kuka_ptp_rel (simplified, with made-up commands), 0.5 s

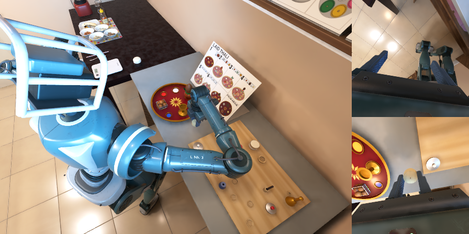R joints 85 67 -83 121 90 -93 85, 382 -280 131, 0 0 -100, -53 -85 0, 33. L joints 109 91 -79 140 -67 109 -128, 247 329 238, 0 0 -100, 0 -100 0, 110. Torso joints 337. Base. Camera -62 -446 848, 48 31 -82, 52 -85 -1

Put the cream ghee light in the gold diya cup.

R: PTP_REL {A1 -1.16, A2 -21.71, A3 -0.46, A4 -15.95, A5 -3.23, A6 -0.10, A7 5.53}
R: GRIP(25.5)
